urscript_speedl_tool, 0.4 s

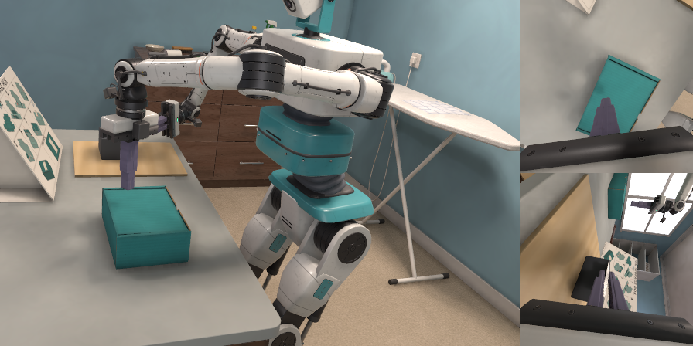R -323 539 1613, -49 15 -86, -7 -99 -13, 10. L -243 486 1065, 0 100 -1, 56 0 83, 0. Base. Camera 625, 5 37 93, 99 -14 0

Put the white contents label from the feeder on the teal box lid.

speedl(in_tool([0.000, 0.002, -0.001, 0.00, 0.00, 0.00]), a=5) # right
rq_move(253) # right
speedl(in_tool([0.000, 0.000, 0.000, 0.00, 0.00, 0.00]), a=5) # left
rq_move(255) # left
set_base([0.000, 0.000, 0.000])
